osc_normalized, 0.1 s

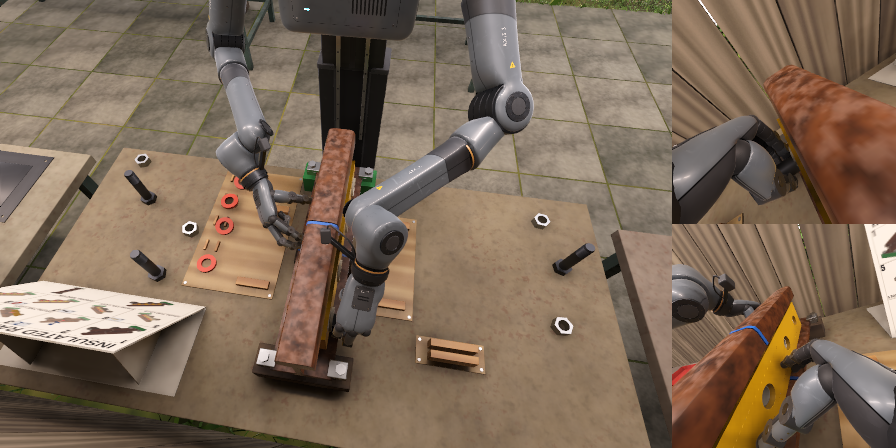R 441 -48 112, -2 87 -50, 99 -3 -10, 94, tips 17 -10 123, 28 97 126, 6 104 125, -13 40 66. L 661 74 115, 0 -13 -99, -100 2 0, 17, tips 17 -28 123, 25 -61 125, 6 -61 125, -14 -43 56. Base. Camera 840 87 795, -51 -8 -86, -15 99 0

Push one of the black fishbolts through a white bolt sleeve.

[0.000, 0.000, 0.000, 0.000, 0.000, 0.000, -0.88, 0.000, 0.000, 0.000, 0.000, 0.000, 0.000, 0.000, 0.000, 0.000, 0.000, 0.000, 0.000, 0.000, 0.000, 0.000, 0.000, 0.000, 0.000, 0.96, 0.000, 0.000, 0.000, 0.000, 0.000, 0.000, 0.000, 0.000, 0.000, 0.000, 0.000, 0.000, 0.000, 0.000, 0.000]
